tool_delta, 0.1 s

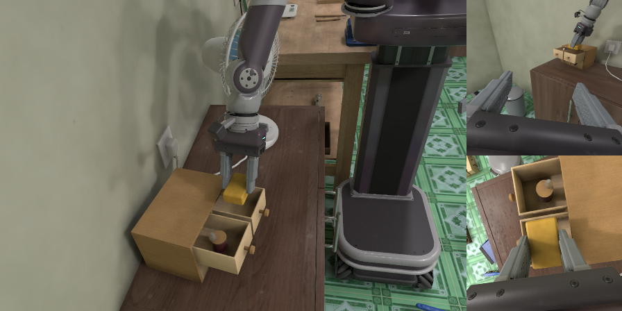R -50 525 524, -15 91 -39, -94 -1 35, 44. L 490 470 624, -86 7 -51, -48 21 85, 94. Camera 694, -7 64 76, 99 11 0

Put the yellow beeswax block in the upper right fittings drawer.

R497502511501500500494 L500500500500500500500
